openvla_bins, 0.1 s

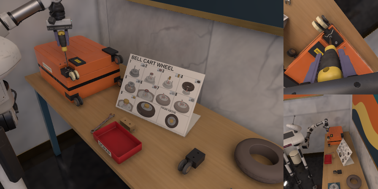R -390 -256 1125, 0 84 55, -97 12 -18, 33. Base. Camera 745, 0 -84 -55

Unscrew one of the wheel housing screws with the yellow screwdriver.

128 128 128 127 92 105 1 128 128 128
